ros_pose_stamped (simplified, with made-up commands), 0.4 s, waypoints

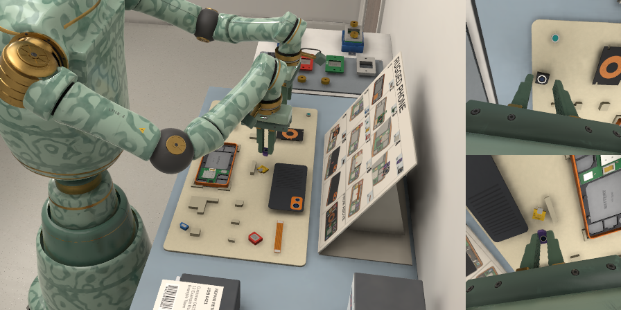R 512 -12 52, 2 1 -100, -99 15 -2, 13. L 538 227 41, 0 0 -100, -19 -98 0, 35. Base. Camera 612 -1141 924, -12 77 -62, 99 16 0
right_pose: {position: {x: 0.5120, y: -0.0118, z: 0.0520}, orientation: {x: -0.653, y: 0.757, z: -0.001, w: 0.012}}
right_gripper: {position: 0.0132}
left_pose: {position: {x: 0.5381, y: 0.2269, z: 0.0412}, orientation: {x: 0.996, y: -0.093, z: 0.001, w: 0.001}}
left_gripper: {position: 0.0350}
base: {forward: 0.0000, left: 0.0000, turn_left: 0.000}

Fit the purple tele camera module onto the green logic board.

right_pose: {position: {x: 0.4631, y: -0.0516, z: 0.0505}, orientation: {x: -0.359, y: 0.933, z: 0.002, w: 0.007}}
right_gripper: {position: 0.0100}
left_pose: {position: {x: 0.5381, y: 0.2267, z: 0.0413}, orientation: {x: 0.996, y: -0.093, z: 0.001, w: 0.000}}
base: {forward: 0.0000, left: -0.0001, turn_left: 0.000}
